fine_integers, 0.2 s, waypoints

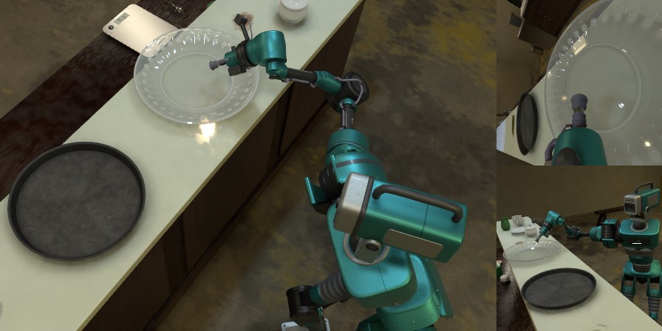R 320 -557 1130, 74 -29 -60, -66 -50 -56, 40. Camera 476 411 2251, -15 -50 -85, -98 18 6
31990,-55675,112982,-22270,14601,-12956,4000

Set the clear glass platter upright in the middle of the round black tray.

32139,-55665,112882,-22471,14762,-12488,4000
